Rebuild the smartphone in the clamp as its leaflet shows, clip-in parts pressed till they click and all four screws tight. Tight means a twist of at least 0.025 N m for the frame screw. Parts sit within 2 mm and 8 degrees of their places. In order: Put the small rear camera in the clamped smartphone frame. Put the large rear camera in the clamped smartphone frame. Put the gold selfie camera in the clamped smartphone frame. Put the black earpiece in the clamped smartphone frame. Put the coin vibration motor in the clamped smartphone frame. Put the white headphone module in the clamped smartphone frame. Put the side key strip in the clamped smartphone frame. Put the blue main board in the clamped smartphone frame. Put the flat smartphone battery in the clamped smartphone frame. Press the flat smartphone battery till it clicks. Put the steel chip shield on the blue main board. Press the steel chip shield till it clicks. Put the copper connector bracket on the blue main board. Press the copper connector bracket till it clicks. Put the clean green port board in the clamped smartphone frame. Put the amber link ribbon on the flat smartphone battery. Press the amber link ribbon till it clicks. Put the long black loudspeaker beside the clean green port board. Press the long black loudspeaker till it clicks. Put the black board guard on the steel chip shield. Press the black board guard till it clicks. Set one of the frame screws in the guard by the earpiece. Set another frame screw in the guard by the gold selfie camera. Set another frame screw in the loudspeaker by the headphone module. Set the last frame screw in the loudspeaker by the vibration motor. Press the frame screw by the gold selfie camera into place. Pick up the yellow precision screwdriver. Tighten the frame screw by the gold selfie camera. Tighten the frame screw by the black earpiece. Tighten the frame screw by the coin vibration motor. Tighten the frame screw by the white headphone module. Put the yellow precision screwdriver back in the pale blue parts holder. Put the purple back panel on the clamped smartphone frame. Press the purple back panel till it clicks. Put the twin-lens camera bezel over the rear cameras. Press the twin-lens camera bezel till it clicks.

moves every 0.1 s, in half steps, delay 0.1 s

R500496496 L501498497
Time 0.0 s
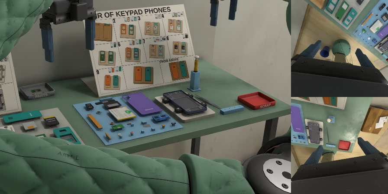C524 R568589605500600500564500577110e681590603 L458580482500600500564500577110e422581375

R493496490 L499498494
R482496480500500500460 L500498489e502492490
R464498459500502500460 L497498484e504486480
R448496438500506500471 L496496476e505488478
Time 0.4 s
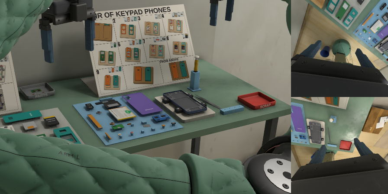C524 R562590599500600500565500576061e677588604 L458581480500600500564500577110e422579372

R433500423500510500500 L492498468e507488466
R424506418500514500500 L490498463e511480456
R424516418500514500500 L488496459e515476450
R426526417500514500500 L489496457e516478447
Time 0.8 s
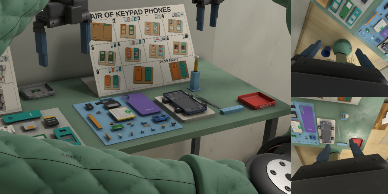C524 R547592584500600500572500570060e661583608 L456580473500600500564500577110e425574362

R429534420501516502500 L490498454e517480446
R430542422501516502500 L491498451e518484443
R431546424500514500500 L488496448e519488445
R431546424500514500500 L486496449e516496449
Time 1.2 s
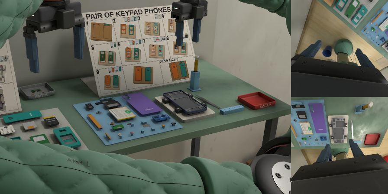C524 R529602565501600501580499560060e644580610 L453580462500600500564500577110e430570348

R432548425499516503500 L489498450
R431550424499516503500 L489498452
R431548424500514500500e400498497 L489498457
R432548425500514500500e397496491 L491498460
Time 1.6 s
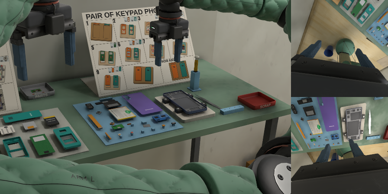C524 R515613550501600500586499551060e623579610 L450581453500600500564500577110e432572337

R439542433499512503500e407504489 L496496467
R450536443499508503500e421508490 L498496470
R465524461 L500496480
R477516473 L501496488
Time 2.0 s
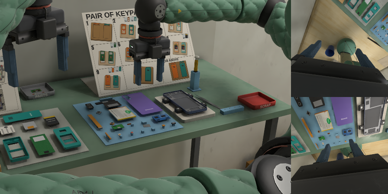C524 R503621538500600500589500546060e607579608 L448581446500600500564500577110e434575332

R489508485 L501496493
R498502495
hold
hold
hold
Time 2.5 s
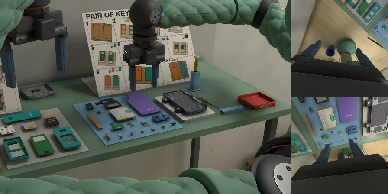C524 R501622536500600500589500546060e604580608 L448581445500600500564500577110e434575331

hold
R503496501
R505494502 L505494502
hold
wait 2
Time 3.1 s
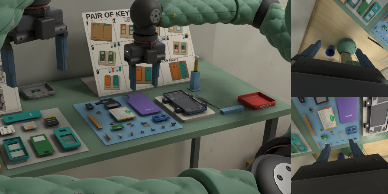C524 R502622536500600500589500546060e605579608 L448580446500600500564500577110e434575331

hold
hold
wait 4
R496502500500504500460
R486510498500508500500
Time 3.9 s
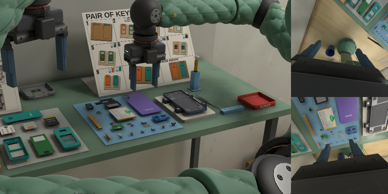C524 R500623536500600500590500544047e604580607 L448580446500600500564500577110e434575331

R473520499500522500500
R464526498500538500500
R457532497500550500500e456506489
R454534496500556500500e455502487
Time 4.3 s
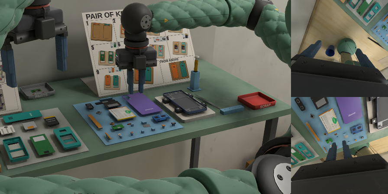C524 R493629536501600500598499520020e597580606 L448580446500600500564500577110e434575331

R455534498501556502500
R455536498501556502500
R460540498501558502500
R464542498501556502500
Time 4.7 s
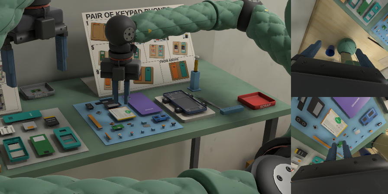C524 R483637535501600500597499476020e588582604 L448580446500600500564500577110e434575331

R475540498501542502500
R486538498500528500500e479518496
R496530500e486514498
R500520500501504502500
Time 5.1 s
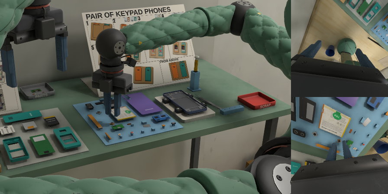C524 R478646535501600500589499455020e584584603 L448580446500600500564500577110e434575331

R503512501
R503506501
hold
hold
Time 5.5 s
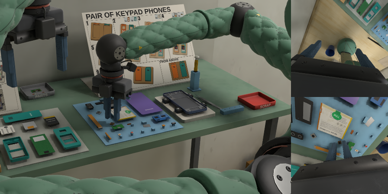C524 R478648535500600500589500454020e584585603 L448580446500600500564500577110e434575331

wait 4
R502498499
hold
R503500501500498500500
R504508500498496501500
R504512498498494501500
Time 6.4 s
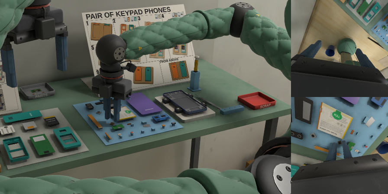C524 R478649535500600500590500456020e584586603 L448580446500600500564500577110e434575331

R503512501
R503510501500498500500
R503508501
R502504499
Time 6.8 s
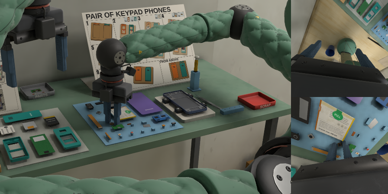C524 R478652535500600500591500457020e584588603 L448580446500600500564500577110e434575331

hold
hold
R504498500500500500489
hold
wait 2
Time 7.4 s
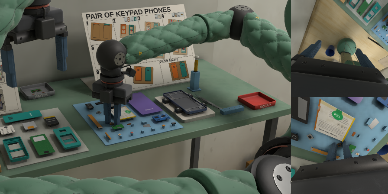C524 R478652535500600500590500457010e584588603 L448580446500600500564500577110e434575331

hold
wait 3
R502488499
R503474501
R506456504 L504496500
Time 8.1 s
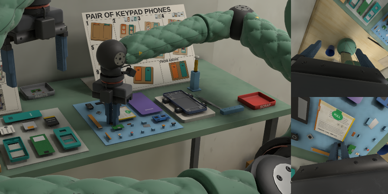C524 R478651535500600499590499457010e584587603 L448580446500600500564500577110e434575331

R516442512500504500500
R541448532500514500500e542480512
R561464554500524500500e571486521
R575480565500530500500e586500525
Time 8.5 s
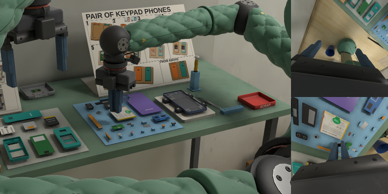C524 R486640542500600500586500449010e595582606 L448580446500600500564500577110e434575332

R579490568500532500500e589506523
R576498567500532500500
R575498565500534500500
R575498565500534500500
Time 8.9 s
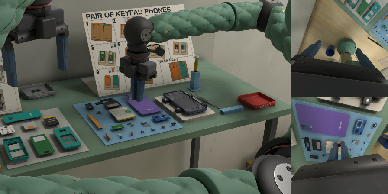C524 R501639555500600500573500431010e617584610 L448580446500600500564500577110e434575331

R578498566502534499500e589508508
R576500567502534499500
R571504560500530500500
R557512549499520498500
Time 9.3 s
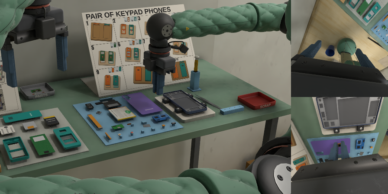C524 R517640569499600500553500415010e638586612 L448580446500600500564500577110e434575331

R540514535500512500500
R522516519500506500500
R512514508
R505510502
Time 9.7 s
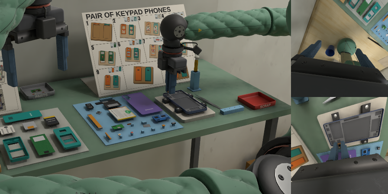C524 R524644576500600500545500411010e646590612 L448580446500600500564500577110e434575331

R502508499
R502504499
hold
hold
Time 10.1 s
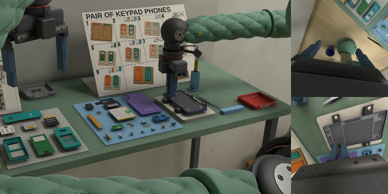C524 R525645576500600500545500411010e646590612 L448580446500600500564500577110e434575331

hold
hold
hold
R501498497
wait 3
R502496499
hold
hold
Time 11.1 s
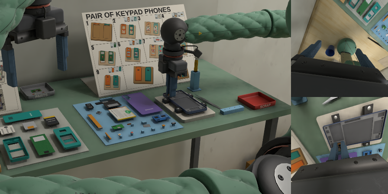C524 R524645576500600500545500411010e646590612 L448580446500600500564500577110e434575331

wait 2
R500502500
R500504500
R500506500
R502504499500500500504
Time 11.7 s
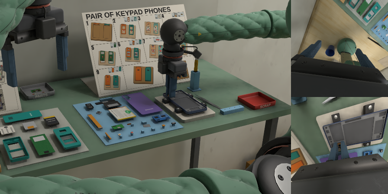C524 R524647576500600500545500411010e645591612 L448580446500600500564500577110e434575331

R502500499e489498500
Re494494501
hold
hold
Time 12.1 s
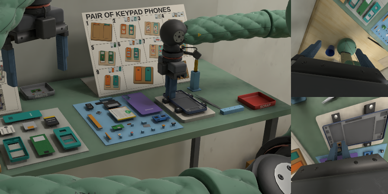C524 R524647576500600500545500411014e645590612 L448580446500600500564500577110e434575331

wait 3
R503492501
R503488501500500500486
hold
hold
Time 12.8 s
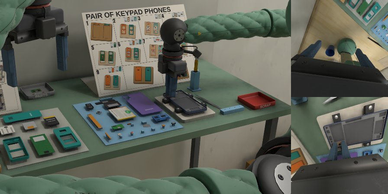C524 R524646576500600500545500411000e646590612 L448580446500600500564500577110e434575331

hold
hold
R502500499
R502504499
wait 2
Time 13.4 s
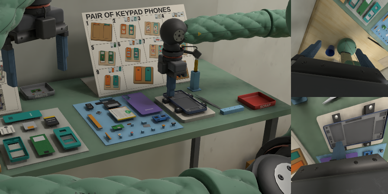C524 R524646576500600500545500411000e645590612 L448580446500600500564500577110e434575331

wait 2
R502490499
R499480498500500500522
R480468489500496500500
R458464479500488500500
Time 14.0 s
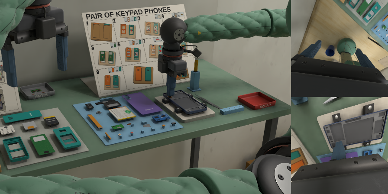C524 R524644576500600500546500411008e643589612 L448580446500600500564500577110e434575331

R432472471500478500500
R416484463500468500500e396486498
R410492461500462500500e387488493
R408496460501462502500e390492490
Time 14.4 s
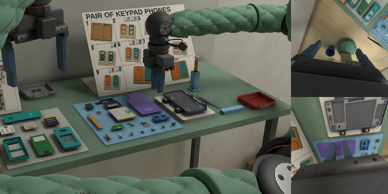C524 R505639568501600499565499424022e623585611 L448580446500600500564500577110e434575331

R410498461501462502500e393498487
R412496460500462500500e393498482
R410498461500462500500
R413500462501464502500
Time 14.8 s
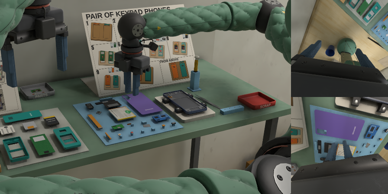C524 R484639560501600500584499446022e601583607 L448580446500600500564500577110e434575331

R416506465499466503500
R422514467499468503500
R444526477500480500500
R470528487501492502500
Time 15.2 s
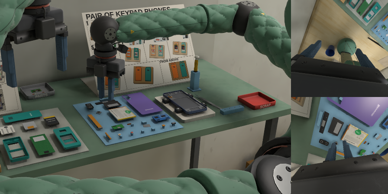C524 R467643553501600499594499466022e584586603 L448580446500600500564500577110e434575331

R490526493
R502520499e488510497
R503514501500500500500
R503506501
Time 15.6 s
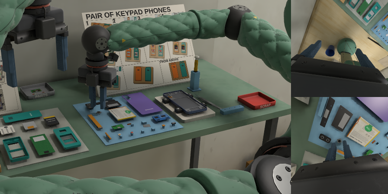C524 R466648552500600500594500467022e582587602 L449580446500600500564500577110e434575331

R502502499
R503498501
R503498501
hold
hold
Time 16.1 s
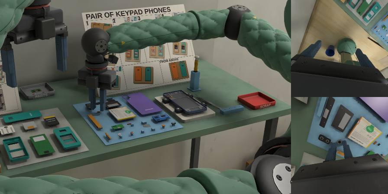C524 R466649552501600500594499467022e582588602 L448580446500600500564500577110e434575331

hold
R503496501
hold
R504496500
hold
hold
R503498501
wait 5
R503502501500498500500
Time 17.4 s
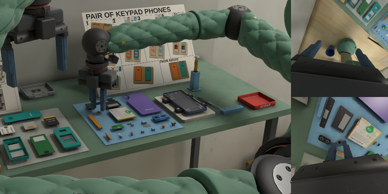C524 R466649553501600500594499467022e582588602 L448580446500600500564500577110e434575331

R503508501
R503510501500498500500
R503506501
R503504501
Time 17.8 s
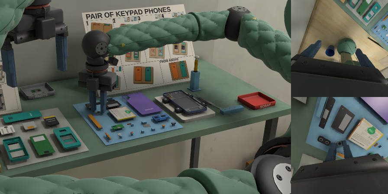C524 R466651553501600500595499468022e582589602 L448580446500600500564500577110e434575331

R503502501
R502500499501500502489
hold
hold
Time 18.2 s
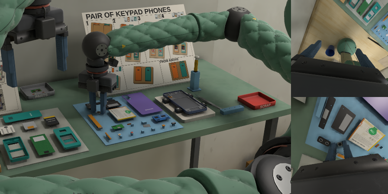C524 R466652553500600500595500468013e582589603 L448580446500600500564500577110e434575331

R504498500
hold
hold
hold
hold
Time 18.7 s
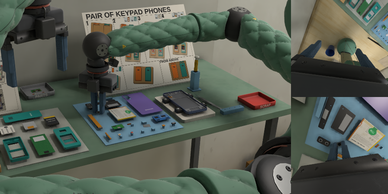C524 R466652553500600500595500468013e582589603 L448580446500600500564500577110e434575331

R502488499
R503474501
R510456502
R521442508500504500500
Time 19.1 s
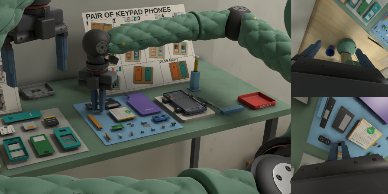C524 R466647553500600500595500468013e583587603 L448580446500600500564500577110e434575331

R547450523500516500500
R575468536500528500500
R588480546500536500500e581496525
R590490545497538499500e584496521
